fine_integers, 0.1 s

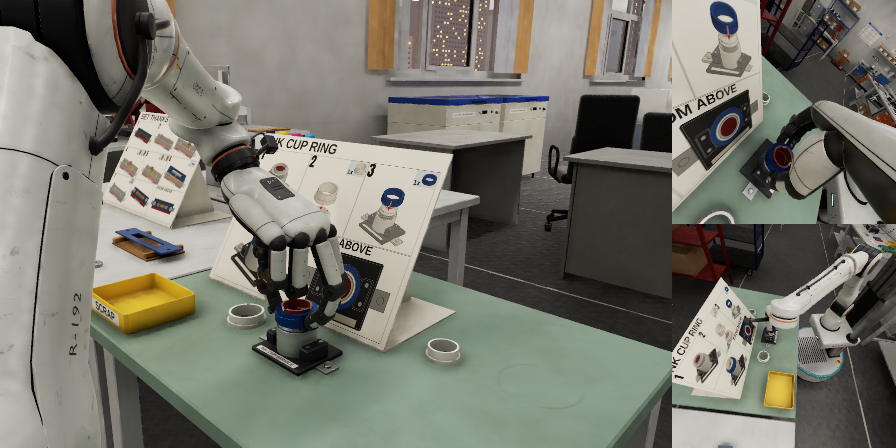R 559 157 70, 0 0 -100, -6 -100 0, 51, tips 21 30 176, 33 102 178, 9 102 177, -14 57 92, -30 56 83. Camera -11 -232 371, 84 48 -26, 50 -87 1
55939,15679,7031,31378,-1006,70,5104,2137,2981,17611,3338,10202,17781,882,10227,17744,-1407,5719,9208,-3022,5566,8273

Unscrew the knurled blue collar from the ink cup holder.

55924,15674,7042,31384,-447,51,3430,2440,6622,16566,3141,8428,17302,778,8563,17163,-1406,5718,8817,-2905,5614,7921
